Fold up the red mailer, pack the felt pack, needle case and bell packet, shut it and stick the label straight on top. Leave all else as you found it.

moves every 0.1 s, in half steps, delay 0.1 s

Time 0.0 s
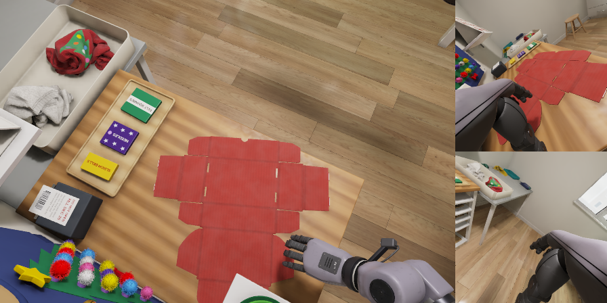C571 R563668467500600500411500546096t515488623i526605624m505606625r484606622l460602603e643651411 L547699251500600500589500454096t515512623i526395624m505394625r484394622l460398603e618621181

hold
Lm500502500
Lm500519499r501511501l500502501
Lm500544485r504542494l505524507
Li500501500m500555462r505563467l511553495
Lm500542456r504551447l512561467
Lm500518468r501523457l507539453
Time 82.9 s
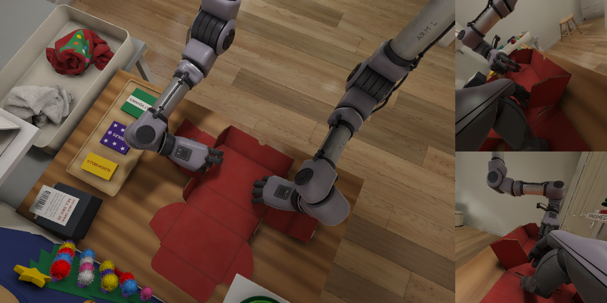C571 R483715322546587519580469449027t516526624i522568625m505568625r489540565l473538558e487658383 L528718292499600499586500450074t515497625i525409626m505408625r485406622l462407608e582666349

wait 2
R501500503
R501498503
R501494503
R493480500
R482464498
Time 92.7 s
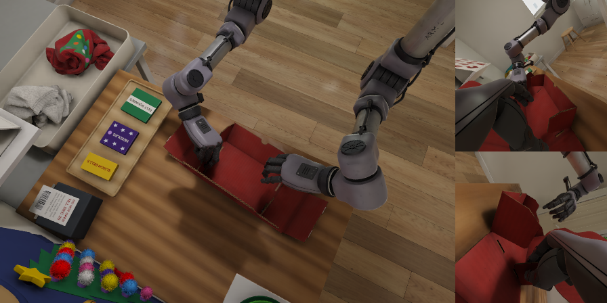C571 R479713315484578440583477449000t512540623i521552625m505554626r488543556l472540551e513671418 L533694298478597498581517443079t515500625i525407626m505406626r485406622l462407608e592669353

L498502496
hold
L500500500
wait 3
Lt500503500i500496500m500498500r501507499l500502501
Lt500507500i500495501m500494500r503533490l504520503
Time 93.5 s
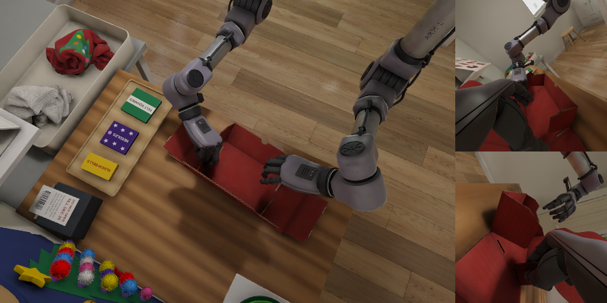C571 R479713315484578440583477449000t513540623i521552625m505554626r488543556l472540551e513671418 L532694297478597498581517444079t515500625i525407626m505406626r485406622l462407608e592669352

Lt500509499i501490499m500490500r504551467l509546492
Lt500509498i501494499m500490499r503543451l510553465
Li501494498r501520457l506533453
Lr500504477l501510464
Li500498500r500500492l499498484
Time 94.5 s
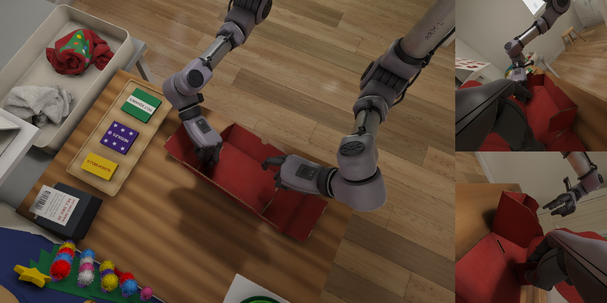C571 R479713315484578440583477449000t512540623i521552625m505554626r488543556l472540551e513671418 L532694297478597498581517444096t515512623i526395624m505394625r489460566l473462560e592669352

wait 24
Rt502509497i500496498
hold
hold
R500508500
hold
hold
L504498505495498504500t500495501i500503501m500502500
L507498511488496509500t500491502i499507501m500505501
L511498516484496511500t500488502i499510501m500509501
L512498519483496513500t500488500i499510500m500511500
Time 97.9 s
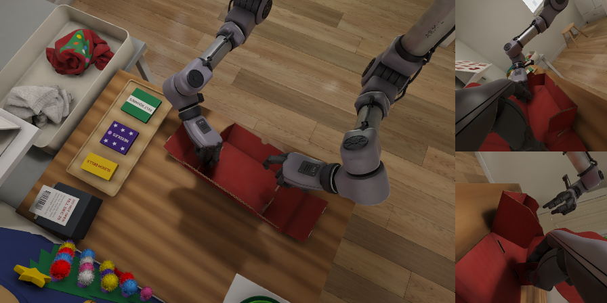C571 R479713315484578440583477449000t512540623i521553625m505554626r488543556l472540551e513671418 L533693298474596492581518444092t515506624i525400626m505397625r489460566l473462560e594670355

L513500520484498514500t500489500i499510500m500511500
L517502522484498514500t500491500i499510500m500511500
L517502522484496511500t500491500i499511500m500511500
L517504522484496511500t500490500i499511500m500511500
L519514526483496513500t500490500i499511500m500511500
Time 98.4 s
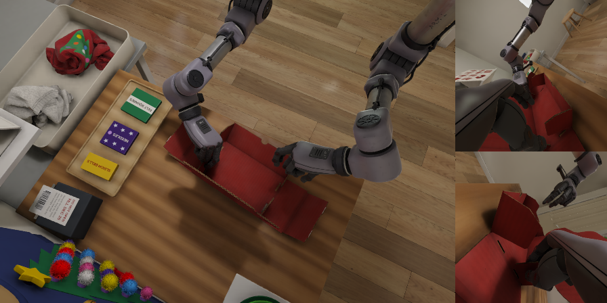C571 R479713315484578440583477449000t512540623i521553625m505554626r488543556l472540551e513671418 L536693303464590478581519444059t515490625i524417626m505415625r489460566l473462560e601670368

L524526526483496513500t500490500i499511500m500511500
L516534517t500491500i499506500m500511500
L499538502496498502500t500492500i499506500m500505500
L482540487499500502500t500497500i500504500m500505500
L475540480t500501500i500502500m500501500
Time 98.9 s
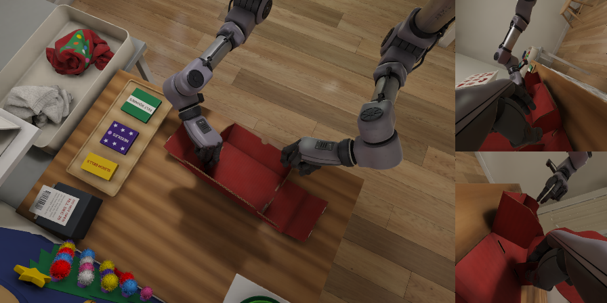C571 R479713315484578440583477449000t512540623i521553625m505554626r488543556l472540551e513671418 L539700306458585468581519444032t515476625i523430626m505429625r489460566l473462560e609669378

L482526484t501496499i500504499m500505499r500500499l500500499
Rt504509497i500496499m500492496 Lt500498500i500501500m500501500l500500499
Lt500496499i500502499m500501499
Lt499500500i500499500m500499500l500500501
Lr500500501l500500501
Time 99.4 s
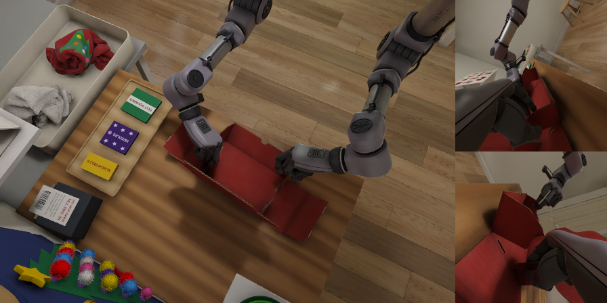C571 R479713315484578440583477449000t512540623i521553625m505554626r488543556l472540551e513671418 L536705304457585469580519444025t515473624i522433625m505432625r489460566l473462559e606670375

Lt500501501
hold
L499498502
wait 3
Lt500496499i500501500m500501500
Lt500493499i500504500m500504500
hold
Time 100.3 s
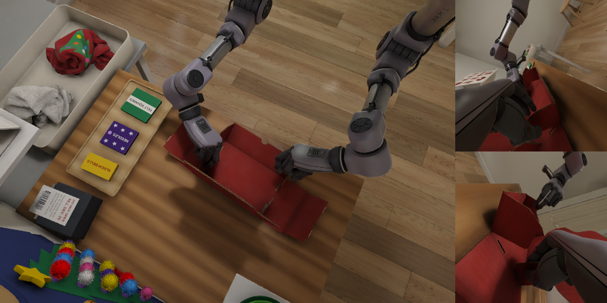C571 R479713315484578440583477449000t512540623i521553625m505554626r488543556l472540551e513671418 L536704304457585469580519444027t515474625i522432625m505432625r489460566l473462560e606670376

Lt500496500i500504500m500504500
Lt500497500i500504500m500504500
Lt500497500i500504500m500504500
Lt500497500i500504500m500504500
Lt500497500i500505500m500504500
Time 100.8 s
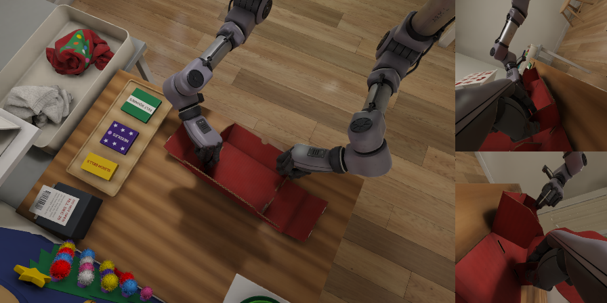C571 R479713315484578440583477449000t512540623i521553625m505554626r488543556l472540551e513671418 L536704304458585469580519444013t515466624i522439625m505439625r489460566l473462560e606670376

Lt500497500i500505500m500504500
Lt500496500i500505500m500504500
Lt500496500i500505500m500505500
Lt500496500i500505500m500505500
Lt501500500i500503500m500501500
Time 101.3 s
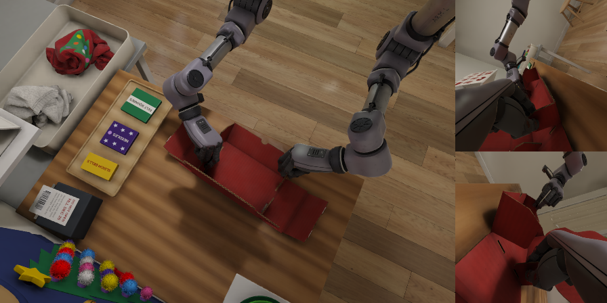C571 R479713315484578440583477449000t512540623i521553625m505554626r488543556l472540551e513671418 L536704304458585469580519444002t515462624i521445625m505444625r489460566l473462560e606670376

Lt502488495i500505497m500504497r500500498l500500499
L499502497502500497500t503475489i499511495m500510494r500500497l500500497
L493502489516504489500t504467483i499515492m500514491
L485500479532508480500t504469484m500514492r500500497
L481502470540510473500t505470485i499516493r500500497l500500498
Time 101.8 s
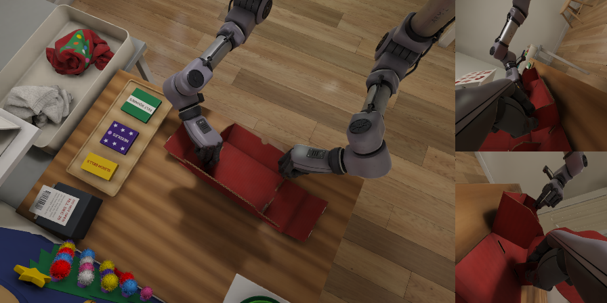C571 R479713315484578440583477448000t512540623i521553625m505554626r488543556l472540551e513671417 L535705303460587472580519444000t514459623i521448625m505446624r489460564l473462557e604670373

L481504470541510471500l500500498
L482508472544510471500r500500497l500500498
L482512472544510471500i499516492l500500498
L483514475541508471500i499517492r500499497l500499498
L484516476541508471500
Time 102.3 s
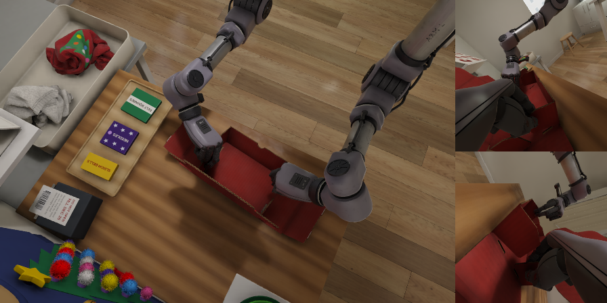C571 R479713315484578440583477448000t512540623i521553625m505554626r488543556l472540551e513671418 L531706297483598510580519444000t514459623i521447625m505446624r489460560l473462555e591668348

L484520476541510471500r500499498l500499498
L485522479537510474500
L490518489524506484500r500499498l500499498
L497514498
L503510502
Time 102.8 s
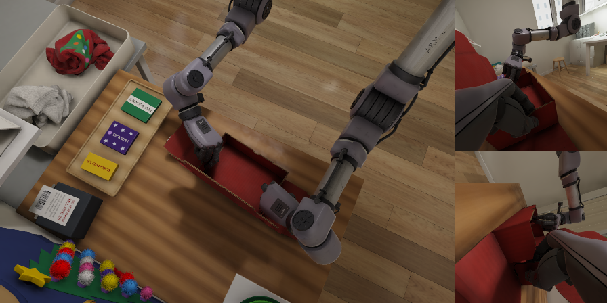C571 R479713315484578440583477448000t512540623i521553625m505554626r488543556l472540551e513671418 L528710293507591541580519443000t515459623i521447625m505447624r488458557l473461552e578658326

hold
hold
hold
Rt501505499i500498500m500496498
Rt500499500i500499500m500499500
R500504500i500501500m500501500
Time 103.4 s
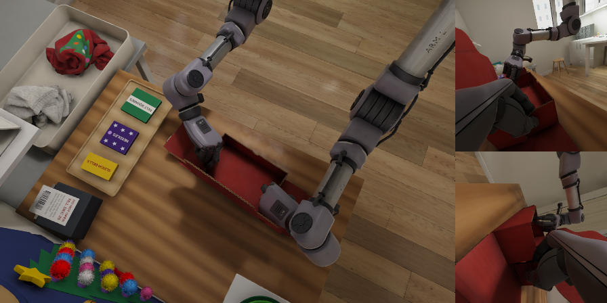C571 R479713315484578440583477449000t512540623i521553626m505554626r488543556l472540551e513671418 L528711292507591541580519444000t515459623i521447625m505447624r488458556l472461551e578658326

hold
Rt501500500i500502500m500501500
Rt500499500i500502500m500501500
Rt500495500i500505500m500505500 Lt504471485i499518491m500512494r500499500l500499500
Rt502490500i501509500m500509499r500498505l500499504
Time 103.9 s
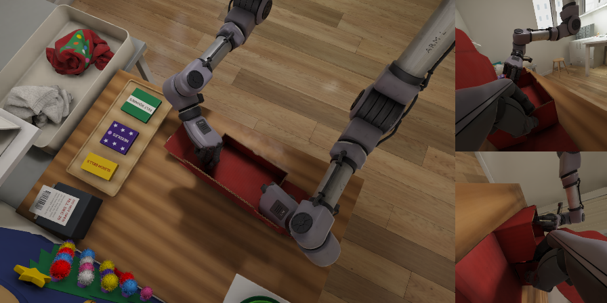C571 R479713315484579440583477448003t512537623i521555626m505556626r488543556l472540551e513671417 L528711292507591541580519444000t515459623i521447625m505447624r488458556l472460551e579658326

Rt502492501r500499505l501497505
Rt502496501r500500506l501498506
Rm500501500r500499506l500499504
Rt501501500l500500503
R499500502r500499503l500500502
